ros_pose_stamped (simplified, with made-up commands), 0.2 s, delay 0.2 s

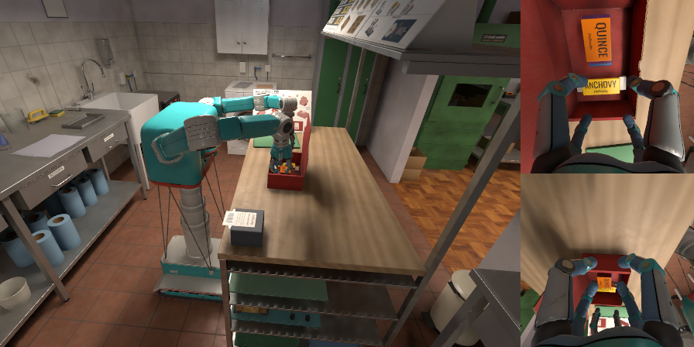R 494 -216 176, 8 25 -97, -71 70 12, 43, tips 0 -28 124, 29 0 123, 0 29 124, -29 0 123. L 502 46 145, -1 -10 -100, -74 -67 7, 74, tips 0 43 123, 44 0 123, 0 -44 123, -44 0 123. Base. Camera 479 -1111 688, -7 85 -52, 100 10 3
right_pose: {position: {x: 0.4935, y: -0.2161, z: 0.1764}, orientation: {x: -0.375, y: 0.918, z: 0.102, w: 0.084}}
right_gripper: {position: 0.0435}
right_thumb: {thumb_x: 0.0000, thumb_y: -0.0283, thumb_z: 0.1236}
right_index: {index_x: 0.0288, index_y: 0.0000, index_z: 0.1234}
right_middle: {middle_x: 0.0000, middle_y: 0.0286, middle_z: 0.1235}
right_ring: {ring_x: -0.0286, ring_y: 0.0000, ring_z: 0.1233}
left_pose: {position: {x: 0.5022, y: 0.0459, z: 0.1447}, orientation: {x: 0.912, y: -0.406, z: 0.016, w: 0.047}}
left_gripper: {position: 0.0736}
left_thumb: {thumb_x: 0.0000, thumb_y: 0.0435, thumb_z: 0.1230}
left_index: {index_x: 0.0438, index_y: 0.0000, index_z: 0.1232}
left_middle: {middle_x: 0.0000, middle_y: -0.0435, middle_z: 0.1232}
left_ring: {ring_x: -0.0443, ring_y: 0.0000, ring_z: 0.1232}
base: {forward: 0.0000, left: 0.0000, turn_left: 0.000}

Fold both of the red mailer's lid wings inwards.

right_pose: {position: {x: 0.4934, y: -0.2159, z: 0.1765}, orientation: {x: -0.375, y: 0.918, z: 0.102, w: 0.084}}
right_gripper: {position: 0.0433}
right_thumb: {thumb_x: 0.0000, thumb_y: -0.0280, thumb_z: 0.1235}
right_index: {index_x: 0.0286, index_y: 0.0000, index_z: 0.1234}
right_middle: {middle_x: 0.0000, middle_y: 0.0287, middle_z: 0.1235}
right_ring: {ring_x: -0.0287, ring_y: 0.0000, ring_z: 0.1232}
left_pose: {position: {x: 0.4972, y: 0.0965, z: 0.1634}, orientation: {x: 0.962, y: -0.265, z: 0.019, w: 0.069}}
left_thumb: {thumb_x: 0.0000, thumb_y: 0.0426, thumb_z: 0.1229}
left_index: {index_x: 0.0435, index_y: 0.0000, index_z: 0.1232}
left_middle: {middle_x: 0.0000, middle_y: -0.0429, middle_z: 0.1229}
left_ring: {ring_x: -0.0439, ring_y: 0.0000, ring_z: 0.1231}
base: {forward: 0.0001, left: 0.0001, turn_left: 0.000}
